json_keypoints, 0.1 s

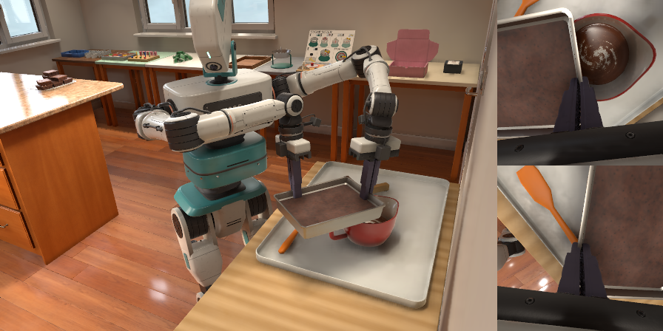R 392 54 167, 14 -2 -99, 98 -15 14, 3. L 515 205 168, -2 -13 -99, 16 98 -13, 3. Base. Camera 1224 -533 762, -79 42 -44, 49 87 -7
{"right": {"points": [375.6, 57.0, 285.9, 380.7, 56.1, 165.4, 402.9, 52.7, 168.5]}, "left": {"points": [516.6, 220.6, 286.7, 516.6, 216.5, 166.2, 513.0, 194.3, 169.1]}, "base": [0.0, 0.0, 0.000]}

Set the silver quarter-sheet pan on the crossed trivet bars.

{"right": {"points": [374.5, 56.5, 286.7, 381.8, 55.9, 166.5, 401.4, 52.8, 169.4]}, "left": {"points": [517.3, 222.0, 287.3, 516.9, 215.1, 167.1, 513.8, 195.6, 169.9]}, "base": [0.0, 0.0, 0.107]}
